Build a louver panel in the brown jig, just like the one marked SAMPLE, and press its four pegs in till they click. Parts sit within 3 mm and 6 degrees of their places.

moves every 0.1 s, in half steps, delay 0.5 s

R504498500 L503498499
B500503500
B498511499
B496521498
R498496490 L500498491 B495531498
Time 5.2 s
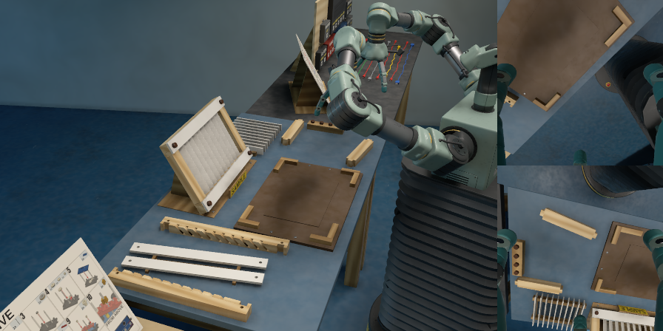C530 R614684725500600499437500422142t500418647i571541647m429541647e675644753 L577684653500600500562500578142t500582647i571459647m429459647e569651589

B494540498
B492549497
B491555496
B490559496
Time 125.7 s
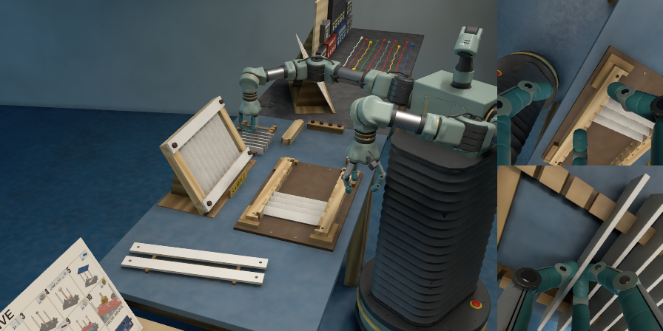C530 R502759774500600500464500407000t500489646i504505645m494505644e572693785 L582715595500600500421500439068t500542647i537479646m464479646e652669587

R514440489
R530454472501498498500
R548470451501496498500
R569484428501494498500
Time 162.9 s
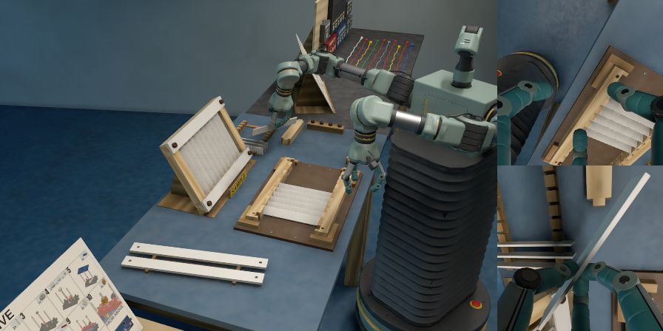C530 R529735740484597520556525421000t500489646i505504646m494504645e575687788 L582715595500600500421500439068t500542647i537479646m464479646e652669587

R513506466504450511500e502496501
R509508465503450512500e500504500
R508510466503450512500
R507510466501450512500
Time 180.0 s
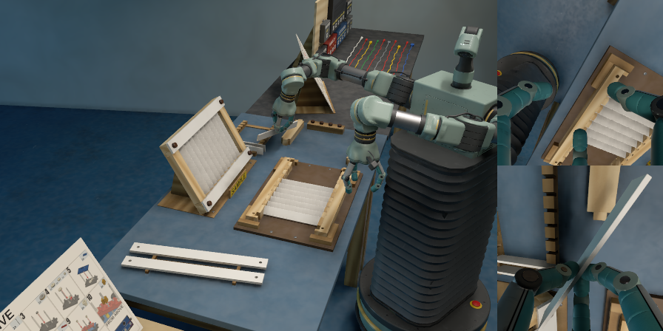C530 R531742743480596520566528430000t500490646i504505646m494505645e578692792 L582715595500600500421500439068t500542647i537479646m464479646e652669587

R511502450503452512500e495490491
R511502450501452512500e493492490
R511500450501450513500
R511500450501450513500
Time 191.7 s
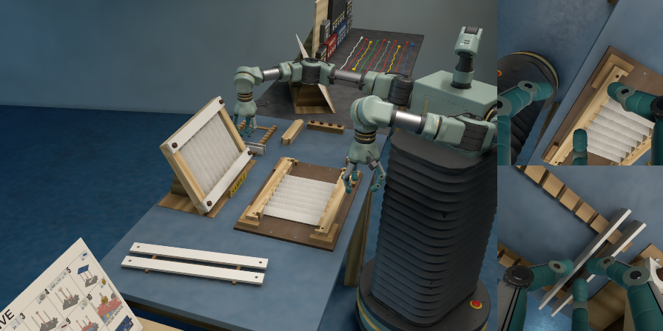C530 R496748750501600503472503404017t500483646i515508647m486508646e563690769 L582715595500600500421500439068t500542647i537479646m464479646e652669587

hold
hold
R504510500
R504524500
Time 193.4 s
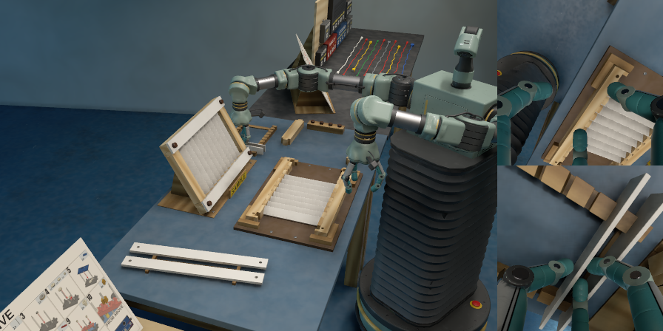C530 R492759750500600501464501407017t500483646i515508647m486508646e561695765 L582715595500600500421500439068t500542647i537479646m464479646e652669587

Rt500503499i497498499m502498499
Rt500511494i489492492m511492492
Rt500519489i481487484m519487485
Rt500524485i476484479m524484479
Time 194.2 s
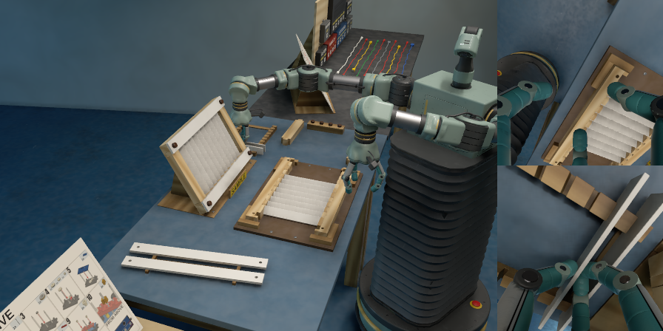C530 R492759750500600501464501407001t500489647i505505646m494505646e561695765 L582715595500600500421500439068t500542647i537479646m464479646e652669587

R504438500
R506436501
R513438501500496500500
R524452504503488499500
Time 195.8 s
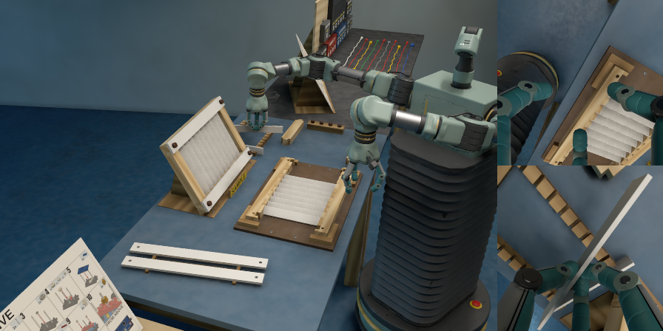C530 R510743754499599510501510401000t500490647i505505646m494505646e571690783 L582715595500600500421500439068t500542647i537479646m464479646e652669587

R563496497511452505500
R556496492511452505500
R551496490510452507500
R544496485510450507500
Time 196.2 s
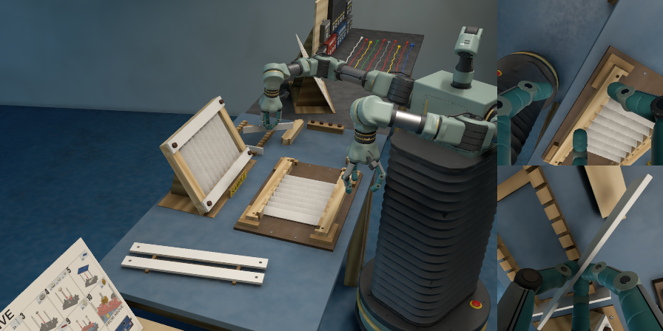C530 R524743756493598517530518407000t500490647i505505646m494505646e580693794 L582715595500600500421500439068t500542647i537479646m464479646e652669587

R541496481508450508500
R536496474508450508500
R531496470507452510500
R523496464507452510500
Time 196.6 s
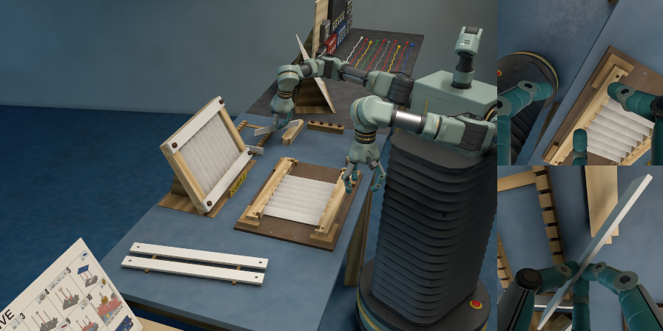C530 R531743756486597520551524417000t500490647i505505646m494505646e583695798 L582715595500600500421500439068t500542647i537479646m464479646e652669587

R518496460507450510500
R513496456506450511500
R510494452504450511500
R507494450503450512500
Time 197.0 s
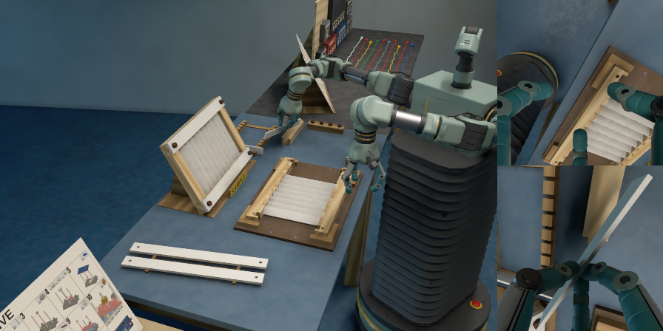C530 R537743752477595519570530435000t500490647i505505646m494505646e587697801 L582715595500600500421500439068t500542647i537479646m464479646e652669587

R505494450503450512500
R505496450501450512500
R505496450501450512500
R505496450499452513500
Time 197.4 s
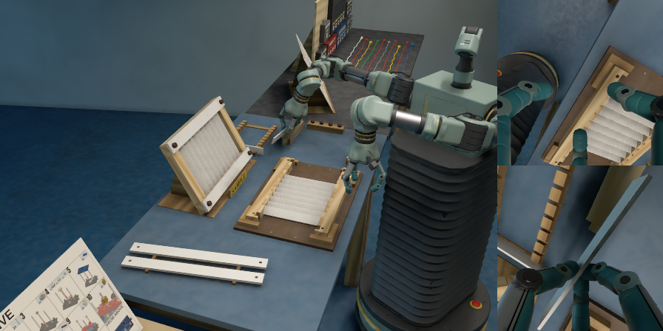C530 R539743745465593514584537460000t500490647i505505646m494505646e587696801 L582715595500600500421500439068t500542647i537479646m464479646e652669588

R505494450499450513500
R505494450499450513500
R507494450499450513500
R505496450496450514500
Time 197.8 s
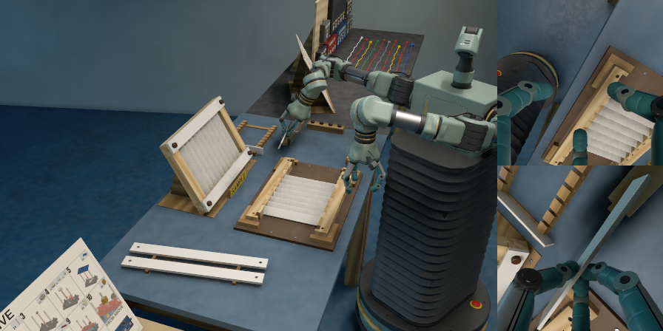C530 R539743737457590505589543484000t500490647i505505646m494505646e586696800 L582715595500600500421500439068t500542647i537479646m464479646e652669588

R507496450494450513500e503510503 Le496500505
R509498449494450513500e505510504
R512498448495450511500e504508502
R517500446493450510500e501504498
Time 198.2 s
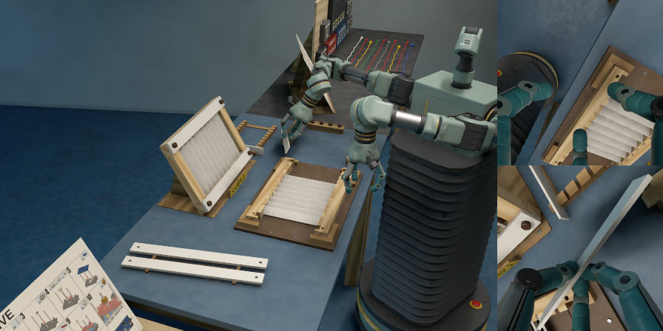C530 R539742729452587494587548506000t500490647i505505646m494505646e586696800 L582715595500600500421500439068t500542647i537479646m464479646e652669588

R523502443493452510500e500504500
R530504441491452509500
R537506437491450511500
R544508436491450509500
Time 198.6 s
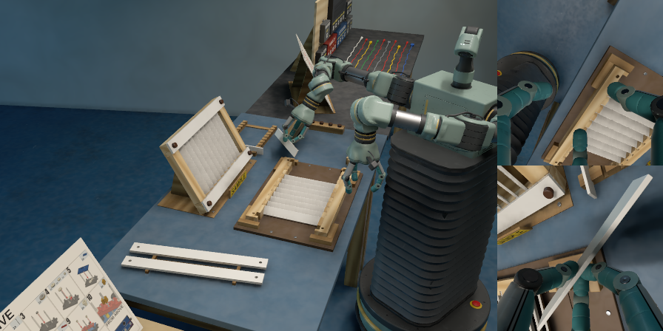C530 R539742720450583477578555530000t500490647i505505646m494505646e587698801 L583715595500600500421500439068t500542647i537479646m464479646e652669588

R550510432490450509500
R555512430490450509500
R560514428488450508500
R565516428489452506500
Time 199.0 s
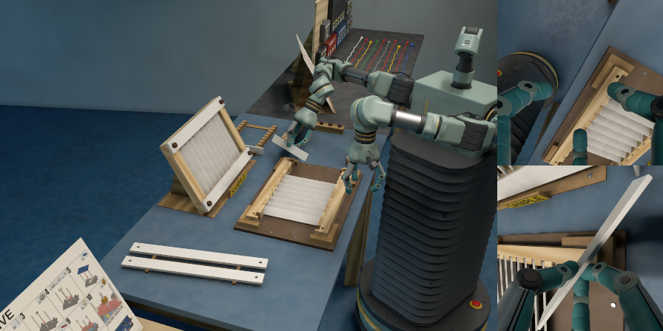C530 R542743711453580463566560545000t500490647i505505646m494505646e587698801 L582715595500600500421500439068t500542647i537479646m464479646e652669588

R566516431489454506500
R562514440491462505500
R552512451492470503500
R536506468495480502500
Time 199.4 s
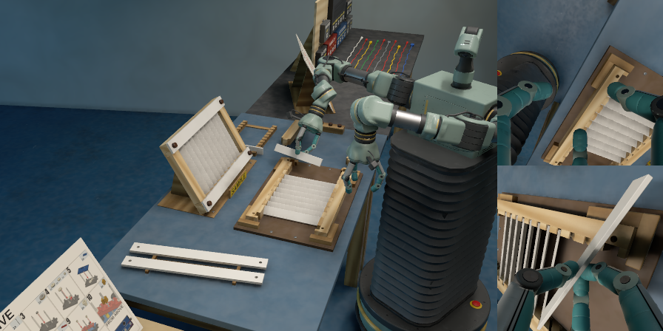C530 R549745700461576448549565558000t500490647i505505646m494505646e586698800 L582715595500600500421500439068t500542647i537479646m464479646e652669588

hold
hold
R505498498
hold
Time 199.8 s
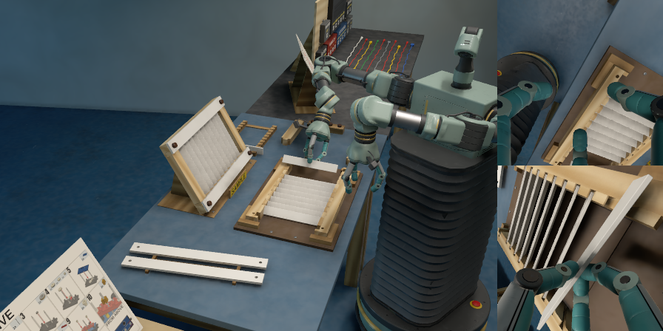C530 R559748689472572436532570564000t500490647i505505646m494505646e582697797 L582715595500600500421500439068t500542647i537479646m464479646e652669588

hold
R501504498499500502500
R501510498497498503500
R501516498494498504500
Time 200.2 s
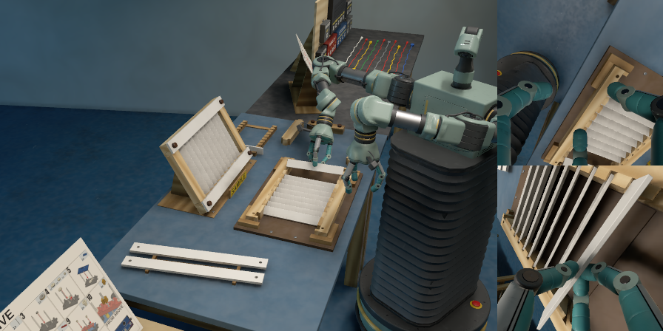C530 R562749686476570433528571565000t500490647i505505646m494505646e580697795 L582715595500600500421500439068t500542647i537479646m464479646e652669588

R501516498493498506500
R498512499
R497506501
R499504502500500504500
R500506500501500507500
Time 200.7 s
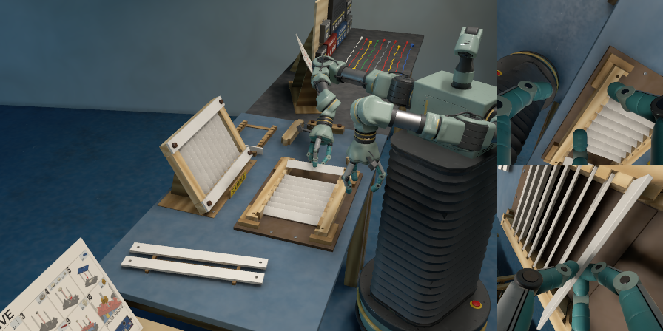C530 R562750685476570432527572564000t500490647i505505646m494505646e580697795 L582715595500600500421500439068t500542647i537479646m464479646e652669588

R502508496
R501510492
R501512487501500503500
R498512484
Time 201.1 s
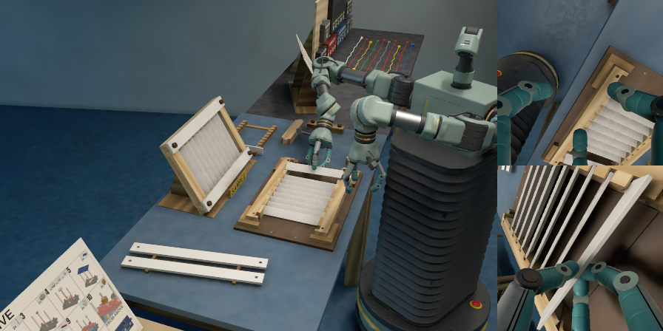C530 R561752685475567430525574563000t500490647i505505646m494505646e581697795 L582715595500600500421500439068t500542647i537479646m464479646e652669588

R497514481
R497514483
R497514483
R498514484
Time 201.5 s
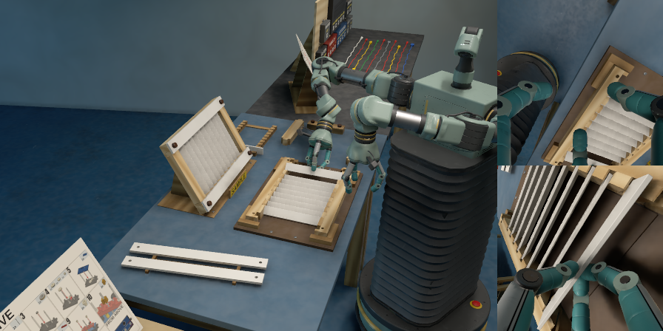C530 R561754685473567431523574563000t500490647i505505646m494505646e580698794 L582715595500600500421500439068t500542647i537479646m464479646e652669588

hold
R501504494
hold
hold
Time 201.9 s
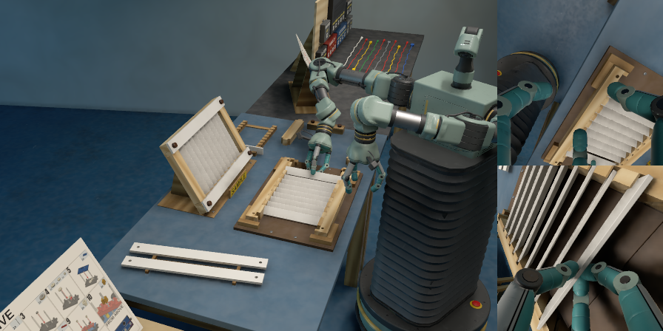C530 R560756682473567431522574563000t500490647i505505646m494505646e577698791 L582715595500600500421500439068t500542647i537479646m464479646e652669588

hold
Rt500511494i488492491m513492491
Rt500501500i499500500m501500500
Rt500498500i501501500m499501500
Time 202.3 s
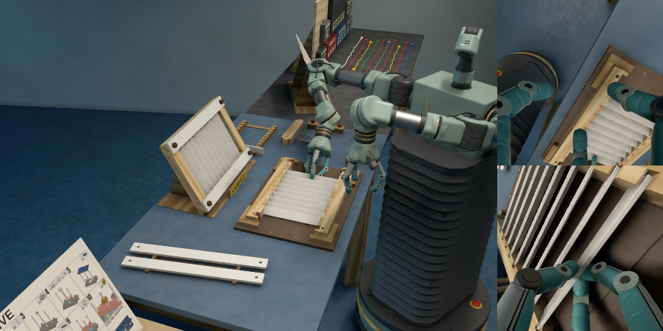C530 R559758680473567431522574563000t500490647i505505646m494505646e575698788 L582715595500600500421500439068t500542647i537479646m464479646e652669588

Rt500497500i502501500m498501500
Rt500497499i503501499m497501499
Rt500495500i506502500m495502500
Rt500496499i507502500m494502500
Rt500498500
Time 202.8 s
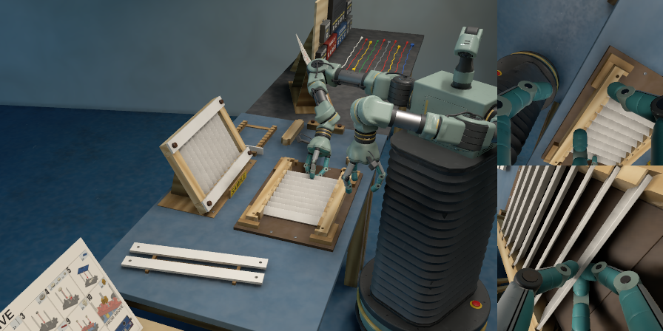C530 R559759680473567431522574563002t500489647i505506646m494505646e575698788 L582715595500600500421500439068t500542647i537479646m464479646e652669588

Rm497501501
hold
R505488509
R511472525
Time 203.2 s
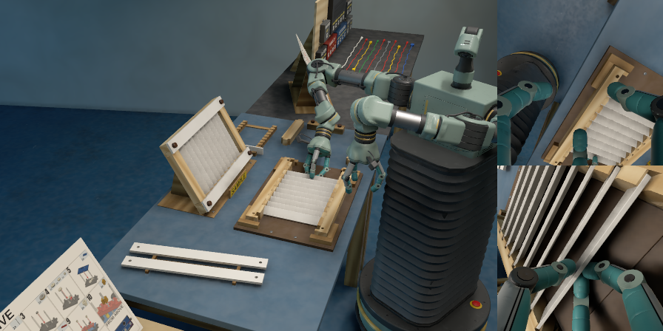C530 R559759680473567431522574563009t500485647i508507646m491507646e575698788 L582715595500600500421500439068t500542647i537479646m464479646e652669588

R514452532
R514436532
R495436535503504499500
R467450544503512497500
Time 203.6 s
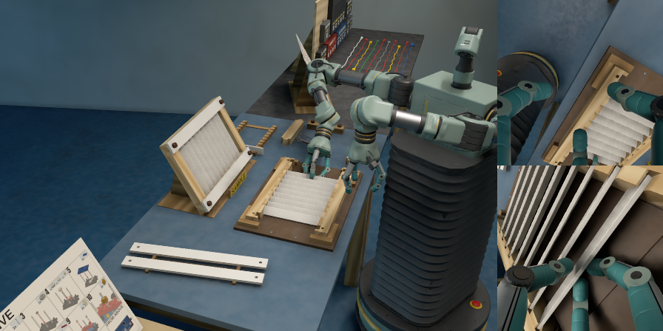C530 R559759680473567431522574563017t500483647i514509646m486509647e575698788 L582715595500600500421500439068t500542647i537479646m464479646e652669588

R436466559506520496500
R413478573507528494500
R405486580510536493500
R410488580510542493500
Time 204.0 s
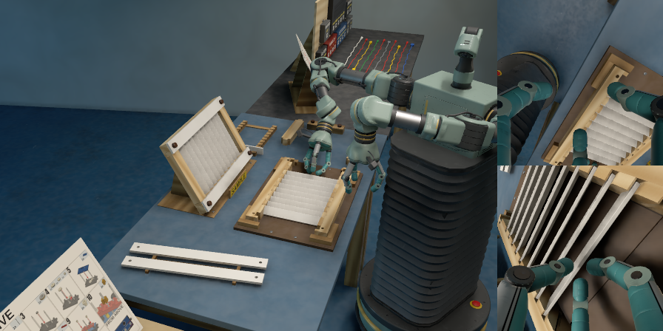C530 R560752685473567431522574563017t500483647i514509646m486509647e581697795 L583715595500600500421500439068t500542647i537479646m464479646e652668588

R427490570510546491500
R451494557511550490500
R472494544509550489500
R485494535509550489500
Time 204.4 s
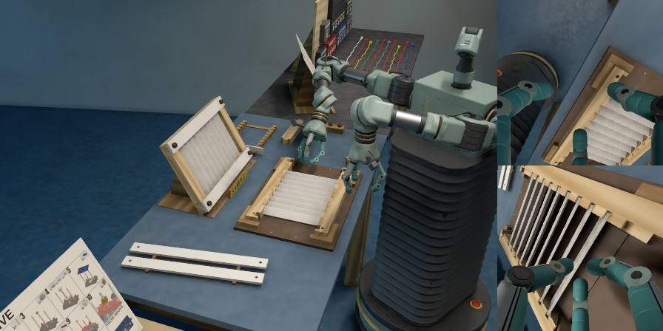C530 R552747693468570436529572563017t500483647i514509646m486509647e586698800 L582715595500600500421500439068t500542647i537479646m464479646e652669588

R491494531508550488500
R491494529508550488500
R491494529506550487500
R493494530506550487500
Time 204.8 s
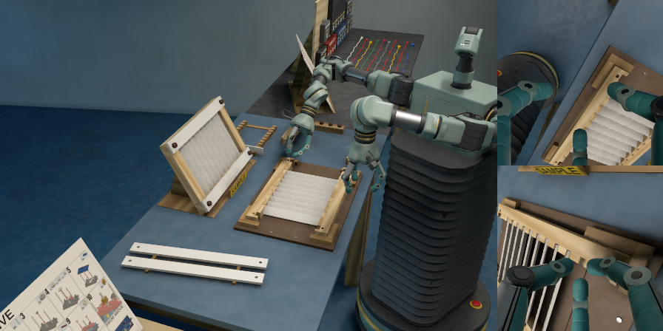C530 R540746705458574448547567558017t500483647i514509646m486509647e588698802 L582715595500600500421500439068t500542647i537479646m464479646e652669588

R493496530504550486500
R493496530504550486500
R493496530502550486500
R491494529500550485500
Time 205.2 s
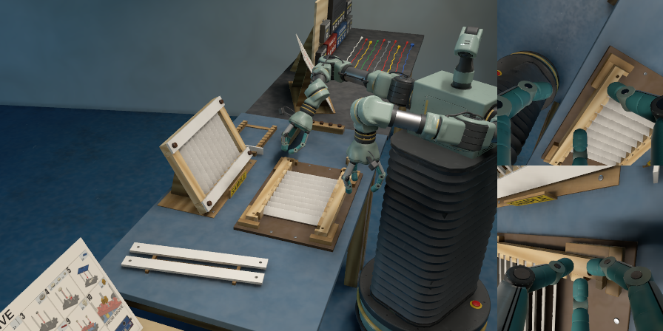C530 R537746712451580466568560543017t500483647i514509646m486509647e585697799 L582715595500600500421500439068t500542647i537479646m464479646e652669588

R491494529500550485500
R491494529498550484500e482486477
R493494530498550486500e484484482 Le494500504
R493496530498550486500
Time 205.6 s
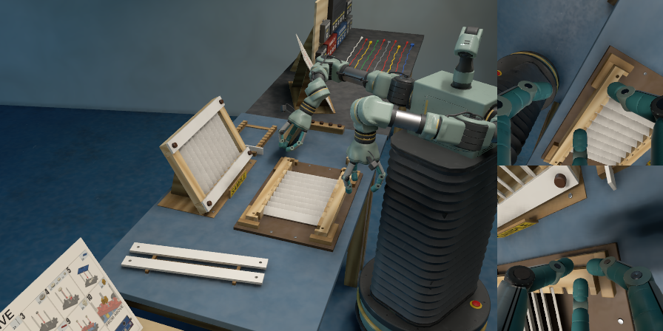C530 R535746717450584479580554526017t500483647i514509646m486509647e583696797 L582715595500600500421500439068t500542647i537479646m464479646e652669588

R493496530495550487500
R493496530495550487500
R491494531494550489500
R491494531492550488500
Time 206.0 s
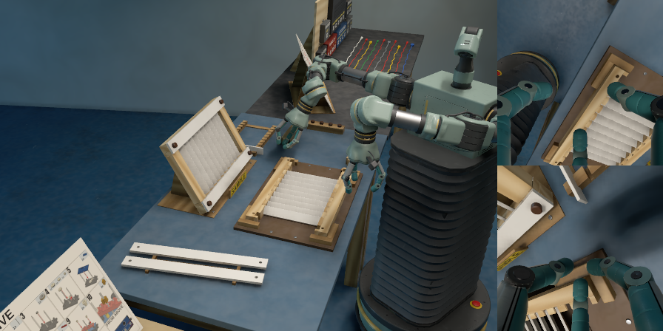C530 R534745722454589493589546500017t500483647i514509646m486509647e580694794 L582715595500600500421500439068t500542647i537479646m464479646e652668588

R491496531492550488500
R493496530490550489500
R491496529490550489500
R490494528489550491500
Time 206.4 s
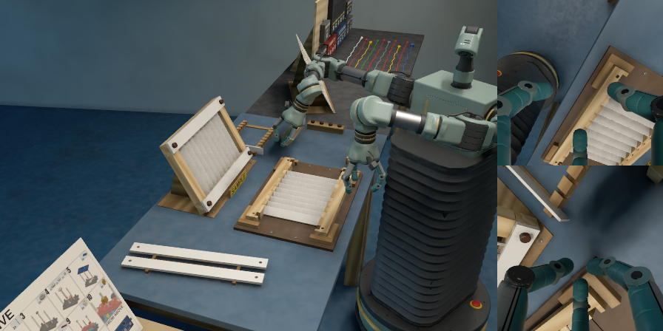C530 R533745727459591501589540477017t500483647i514509646m486509647e579693793 L582715595500600500421500439068t500542647i537479646m464479646e652668587

R485496528489550491500
R482496527488550492500
R479498523487550494500
R475498522487550494500
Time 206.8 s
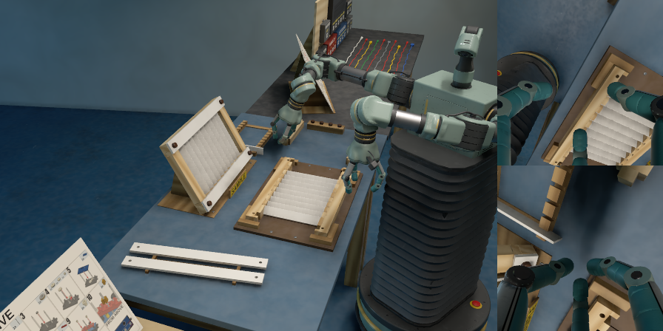C530 R531745732467594507581532452017t500483647i514509646m486509647e578693792 L582715595500600500421500439068t500542647i537479646m464479646e652668587

R472498518486548496500
R467498516486548496500
R463500514486550498500
R459500513486550498500
